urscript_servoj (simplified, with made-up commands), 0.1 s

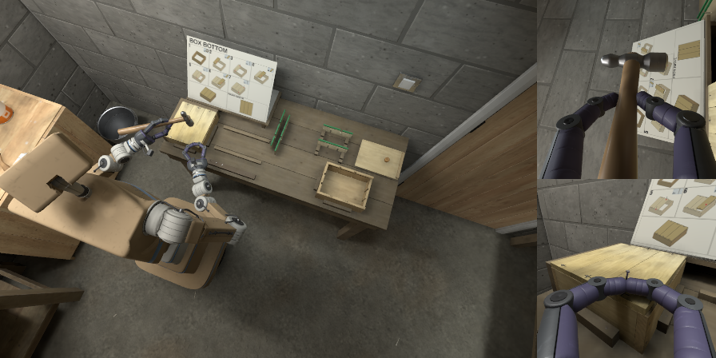R joints 17 33 -76 102 38 -2 118, 427 -70 83, 82 57 0, 57 -82 0, 0, tips 0 -7 130, 0 5 131. L joints -2 7 -37 123 0 -15 8, 414 -2 253, 77 -60 20, 11 -18 -98, 15, tips 0 17 145, 0 -14 146. Torso joints 513. Base. Camera -16 -629 1385, 29 12 -95, 35 -94 -1
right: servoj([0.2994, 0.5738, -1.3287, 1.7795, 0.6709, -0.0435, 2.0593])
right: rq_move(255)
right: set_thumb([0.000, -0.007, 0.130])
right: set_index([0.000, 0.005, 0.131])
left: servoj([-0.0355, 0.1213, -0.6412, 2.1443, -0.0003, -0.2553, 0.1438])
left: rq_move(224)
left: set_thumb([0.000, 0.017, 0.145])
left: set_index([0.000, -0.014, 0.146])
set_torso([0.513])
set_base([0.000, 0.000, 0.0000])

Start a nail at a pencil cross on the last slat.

right: servoj([0.2988, 0.5736, -1.3290, 1.7778, 0.6714, -0.0421, 2.0593])
right: set_thumb([0.000, -0.004, 0.128])
right: set_index([0.000, -0.001, 0.127])
left: servoj([-0.0371, 0.1156, -0.6427, 2.1386, 0.0029, -0.2380, 0.1435])
left: rq_move(255)
left: set_thumb([0.000, -0.011, 0.132])
left: set_index([0.000, 0.023, 0.122])
set_base([0.000, 0.000, 0.0002])
